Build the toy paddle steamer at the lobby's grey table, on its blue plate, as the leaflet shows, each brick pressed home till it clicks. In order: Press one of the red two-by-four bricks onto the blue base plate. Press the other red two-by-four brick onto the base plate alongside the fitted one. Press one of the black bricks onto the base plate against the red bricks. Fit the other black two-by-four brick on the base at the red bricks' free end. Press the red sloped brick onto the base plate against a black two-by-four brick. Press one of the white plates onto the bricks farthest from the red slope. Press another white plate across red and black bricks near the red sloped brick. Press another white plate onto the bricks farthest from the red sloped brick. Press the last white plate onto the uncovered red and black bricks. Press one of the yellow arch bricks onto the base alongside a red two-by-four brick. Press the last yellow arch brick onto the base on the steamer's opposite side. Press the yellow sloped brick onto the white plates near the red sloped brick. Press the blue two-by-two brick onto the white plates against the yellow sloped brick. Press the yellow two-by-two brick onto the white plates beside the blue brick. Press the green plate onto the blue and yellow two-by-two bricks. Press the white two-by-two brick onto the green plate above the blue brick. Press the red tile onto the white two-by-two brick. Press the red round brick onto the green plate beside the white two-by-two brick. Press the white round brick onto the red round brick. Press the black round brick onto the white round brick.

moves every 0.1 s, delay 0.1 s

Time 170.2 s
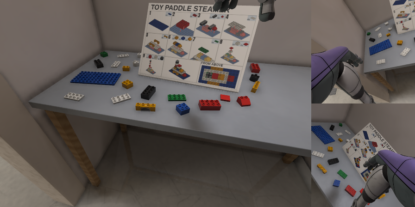C539 R531502317500600500483500599096t515488623i521606624m504606625r487607622e595497278 L421500297500600500517500401096t515512623i521394624m504394625r487393622e382501235 E490539

hold
R500499500 L500499500
R500495499e498498502 L500495499e501499503
R500490499e497496503 L500491499e501496505
R500487499e498491502 L500487499e502492504
R500484499e498487500 L500483499e502488503
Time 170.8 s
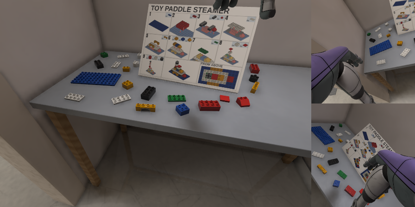C539 R531501317500600500483500599096t515488623i521606624m504606625r487607622e594497279 L421500297500600500517500401096t515512623i521394624m504394625r487393622e383502237 E490539

R500480499e497484500 L500480499e503485503
R500477500e496483500 L500477500e504483504
R500477500501500500500e497482500 L501477501501500500500e504483503
R500478500e498481499 L501478500e503482502
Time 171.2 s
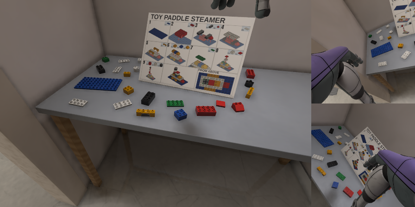C539 R530501319500600500483500599096t515488623i521606624m504606625r487607622e592498282 L421500299500600500517500401096t515512623i521394624m504394625r487393622e384503241 E490539

R500478500e498480498 L500478500e503480500
R500479500e498480498 L500479500e503481500
R500481500e499481498 L500481500e503482500
R500480500e499480497 L500480500e503481500
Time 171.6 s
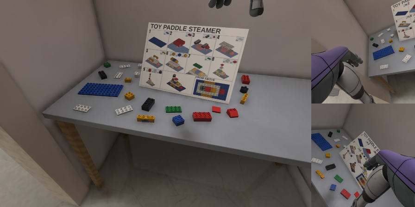C539 R530501322500600501483499599096t515488623i521606624m504606625r487607622e591500284 L420500302500600501517501401096t515512623i521394624m504394625r487393622e385506244 E490539

R500481500e499482498 L500481500e503483501
R500480501e498482499 L500480500e503482501
R500480501e499481498 L500481500e502482500
R500480500e499480498 L500479500e502481500
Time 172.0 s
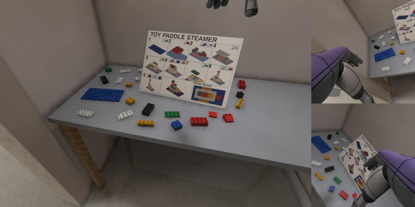C539 R530501324500600501483499599096t515488623i521606624m504606625r487607622e590500286 L420500304500600501517501401096t515512623i521394624m504394625r487393622e385506247 E490539

R500478500e498479498 L500478500e503479501
R500477500e498479498 L500478500e503480501
R500478500e498480498 L500479501e503480501
R500481500e499482498 L500480501e503481500
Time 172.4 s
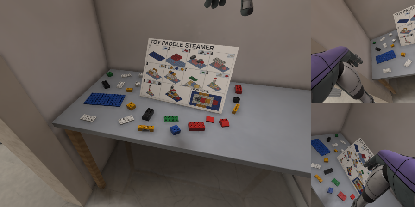C539 R529501327500600501483499599096t515488623i521606624m504606625r487607622e589502287 L419500307500600501517501401096t515512623i521394624m504394625r487393622e386508249 E490539

R500484500e499484498 L500483500e502484500
R500482500e499484499 L500482500e502484501
R500479500e498481499 L500479500e502481501
R500478500e499478498 L500477500e502479499
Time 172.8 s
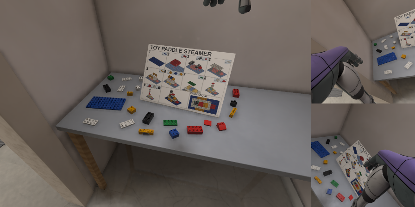C539 R529501328500600501483499599096t515488623i521606624m504606625r487607622e588500288 L419499308500600501517501401096t515512623i521394624m504394625r487393622e387507251 E490539

R500478500e499478497 L500478500e502478498
R500480500e499480498 L500480500e502480499
R500478500e499479498 L500479500e502480499
R500476500e499477497 L500477500e502478499
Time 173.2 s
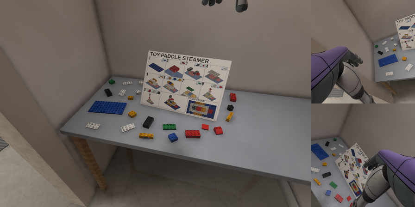C539 R529501331500600501483499599096t515488623i521606624m504606625r487607622e587502289 L419499310500600501517501401096t515512623i521394624m504394625r487393622e388508253 E490539

R500478500e500478497 L500477499e502478498
R500477500e500477496 L500477499e502478498
R500478500e500477496 L500478500e503479499
R500477500e500477495 L500478500e504479499
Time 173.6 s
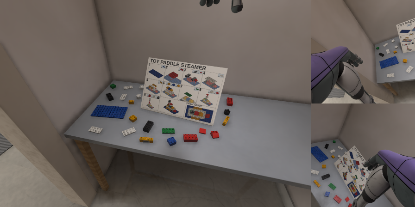C539 R528501333500600501483499599096t515488623i521606624m504606625r487607622e586502291 L418500313500600501517501401096t515512623i521394624m504394625r487393622e388509255 E490539

R500480500e500478495 L500479501e504480499
R500483500e501479494 L500482501e502481497
R500487501e502482494 L500488501e501485495
R500492501e501488496 L499493501e501490497
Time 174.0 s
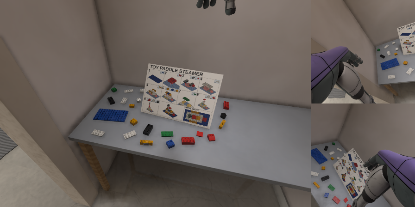C539 R527503337500600501483499599096t515488623i521606624m504606625r487607622e585503292 L418501317500600501517501401096t515512623i521394624m504394625r487393622e389511258 E490539

R500496501500500500500 L500496501500500500500
R500502502499500500500 L499501501499500500500
hold
hold
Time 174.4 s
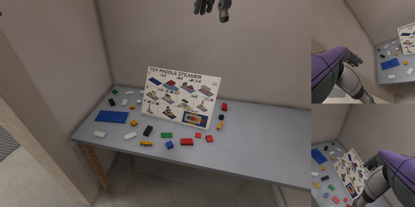C539 R527506340500600500483500599096t515488623i521606624m504606625r487607622e585505294 L417504320500600500517500401096t515512623i521394624m504394625r487393622e389513260 E490539

hold
L501499500
hold
Lr500504501
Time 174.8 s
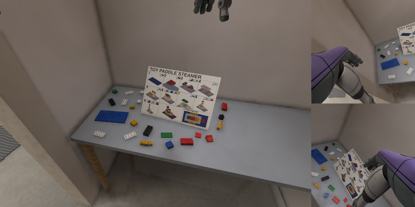C539 R527505340500600500483500599096t515488623i521606624m504606625r487607622e585505294 L417504320500600500517500401096t515512623i521394624m504394625r487393622e389513260 E490539

Li501500500m501500500r500524499
Li502500500m502500500r501558481
Li502500500r502559455
Lr503538450
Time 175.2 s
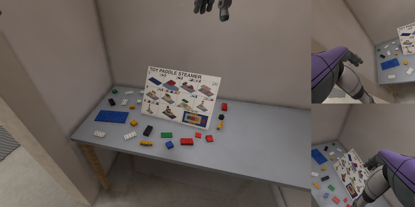C539 R527505340500600500483500599096t515488623i521606624m504606625r487607622e585505294 L417504320500600500517500401096t515512623i522395624m505394625r487423620e389513260 E490539

hold
hold
Lr500500494
Lr500499496 B501499499
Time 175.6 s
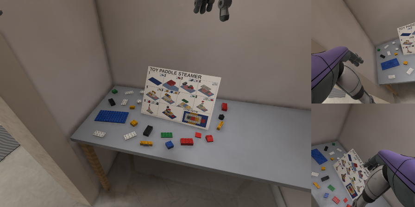C539 R527505340500600500483500599096t515488623i521606624m504606625r487607622e585505294 L417504320500600500517500401096t515512623i523394624m506394625r490461570e389513260 E490539

B505497493
B512492483
B520485472
B527479462
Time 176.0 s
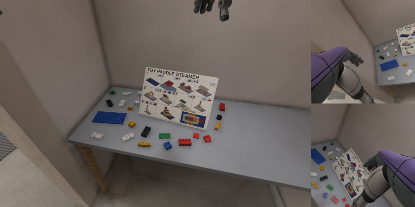C539 R527505340500600501483499599096t515488623i521606624m504606625r487607622e586505295 L417504320500600500517500401096t515512623i523394624m506394625r490460566e389513261 E490539

L503500504 B533475453
B539471445
B543467439
B546463434
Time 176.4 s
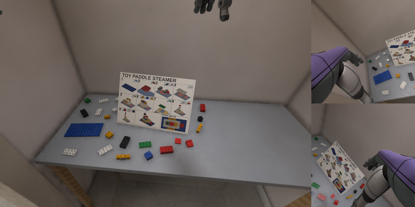C539 R527505340500600500483500599096t515488623i521606624m504606625r487607622e588505294 L417504320500600500517500401096t515512623i523394624m506394625r490460566e391512265 E490539

B549461429
B549461428
B550460427
B549461429
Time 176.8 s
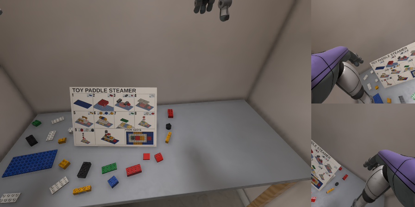C539 R527505340500600500483500599096t515488623i521606624m504606625r487607622e585505293 L417504320500600500517500401096t515512623i523394624m506394625r490460566e389512260 E490539

B547462431
B545464434
B540468442
B536472449
